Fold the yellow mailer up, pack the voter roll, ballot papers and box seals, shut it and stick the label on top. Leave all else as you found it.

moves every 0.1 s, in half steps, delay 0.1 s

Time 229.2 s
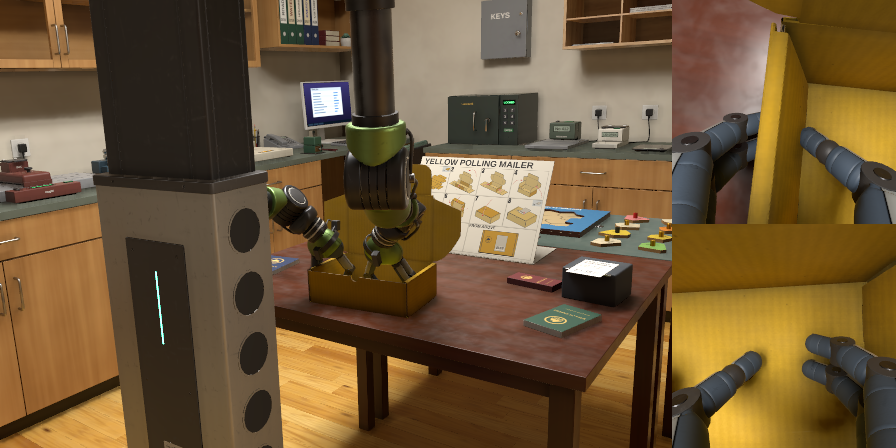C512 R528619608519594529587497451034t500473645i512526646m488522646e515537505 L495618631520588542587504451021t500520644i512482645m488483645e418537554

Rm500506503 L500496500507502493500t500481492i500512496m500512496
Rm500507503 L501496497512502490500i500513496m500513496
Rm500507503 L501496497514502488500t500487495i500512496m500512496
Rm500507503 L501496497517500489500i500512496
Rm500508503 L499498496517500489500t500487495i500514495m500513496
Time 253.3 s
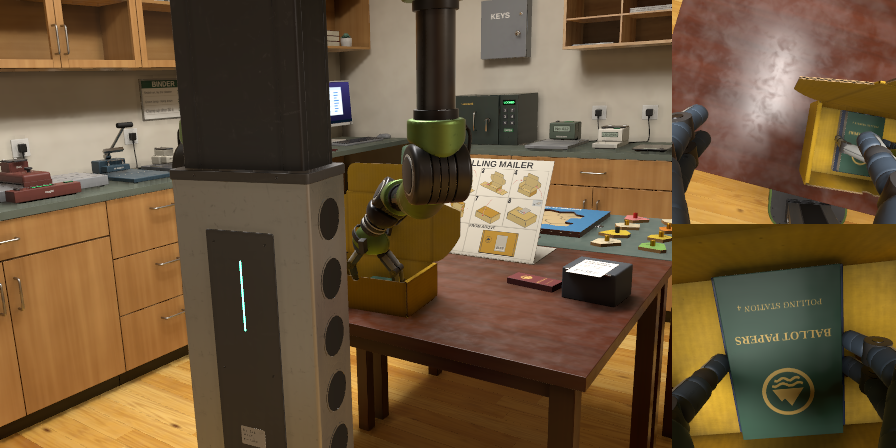C512 R519617613509599514585500447092t500446645i512555647m488555646e540538514 L479562641517592535590500455123t500571645i512430647m488431647e437536548

Rt500482500i500521498m500525497
Rt500479496i500522495m500522495
Rt500485495m500513496
hold
Rt500496498m500501499
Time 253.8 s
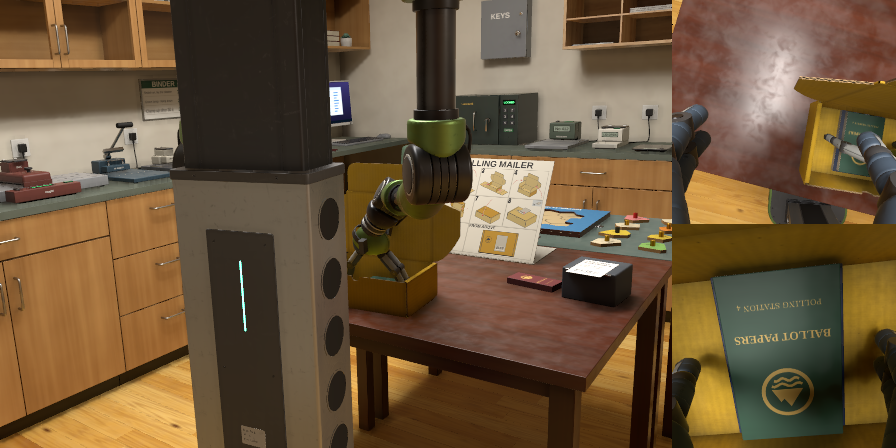C512 R519617613509599514585500447126t500420642i512581643m488582643e540538513 L479562641517592535590500455123t500571645i512430647m488431647e437536548

R499490498
R499476498
R498452496
R496428493
R497400481
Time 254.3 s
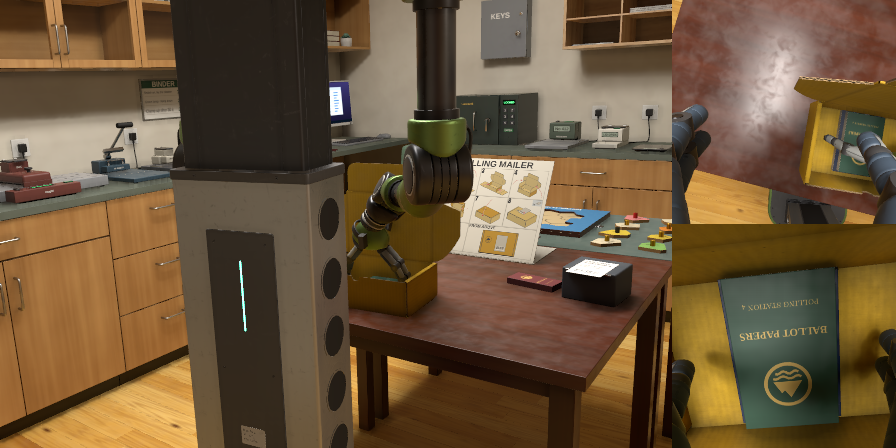C512 R519614613509599514585500447126t500417641i512582642m488582642e540538513 L479562641517592535590500455123t500571645i512430647m488431647e437536548

R501376466
R525380443
R563406421
R603442406
R630468403498502501500
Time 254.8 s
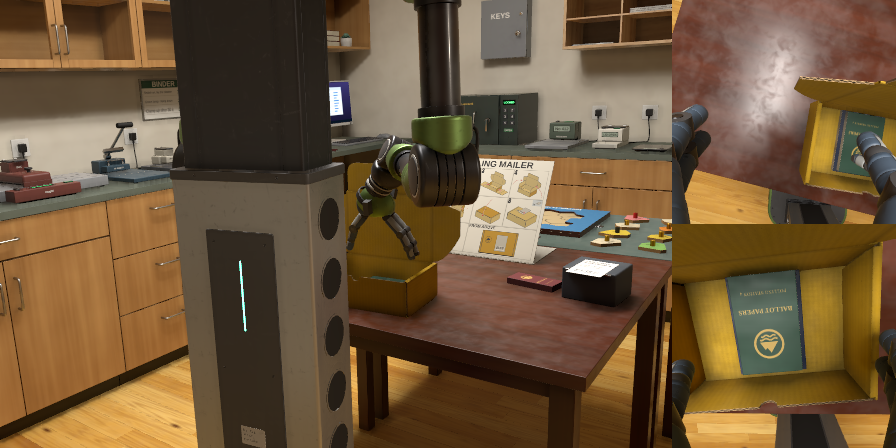C512 R522594606509599514585500447126t500417641i512582642m488582642e541537502 L479562641517592535590500455123t500571645i512430647m488431647e437536548

R645484409498504501500
R653494421498506501500
R658498432496508500500
R663500441496510500500
R667500449495510503500
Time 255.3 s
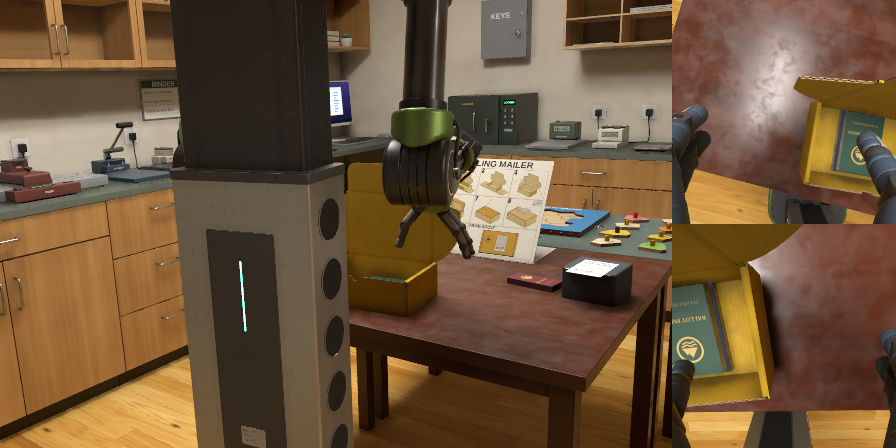C512 R553589588508599513583501444126t500417641i512582642m488582642e530534491 L479562641517592535590500455123t500571645i512430647m488431647e437536548

R672502458495510503500
R668502487495510503500
R661502526496510500500
R646500572496510500500
R626498609494510501500
